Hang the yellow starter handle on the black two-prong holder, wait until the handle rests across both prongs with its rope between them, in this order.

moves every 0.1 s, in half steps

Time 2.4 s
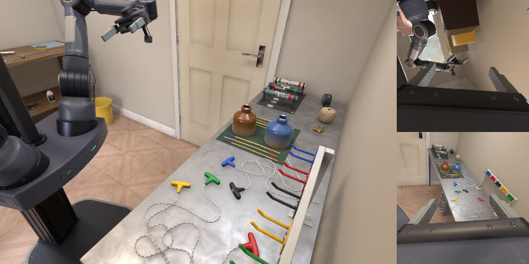C535 R398530346584538538551462423110e283539354 L434533439472524407589470465110e375516511

hold
B503501495
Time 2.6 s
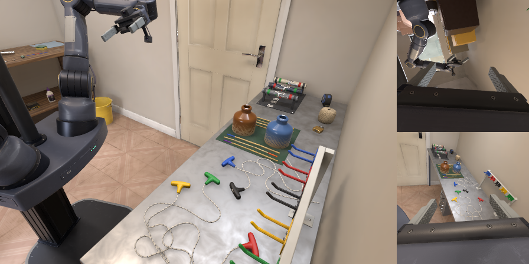C535 R398530346584538538551462423110e283539354 L434533439471524407589470465110e375516511

B509505482
B518509465
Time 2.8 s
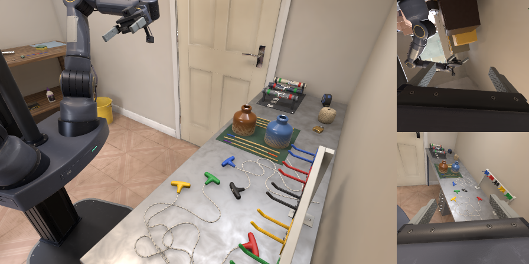C535 R397530345586538535549462421110e284539356 L437533437468524408588470462110e378516511

B527513450
B533515440
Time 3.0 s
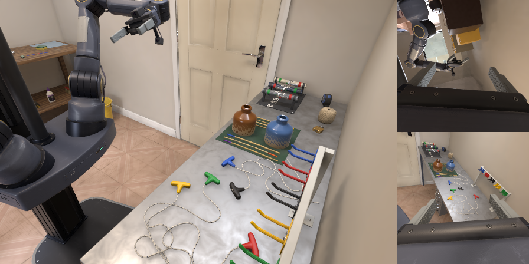C535 R398530343588538528542462418110e285539362 L445533432461524411584470455110e390516510

B538517432
B537517432
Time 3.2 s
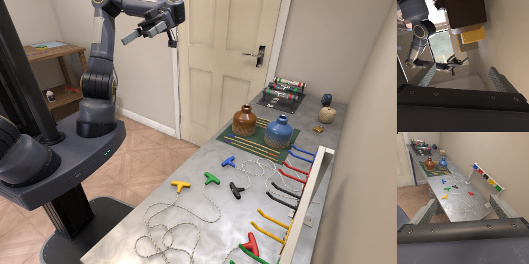C535 R399530340591538519534462414110e288539370 L455533424452524415579470447110e407516507

B536517434
B529514445
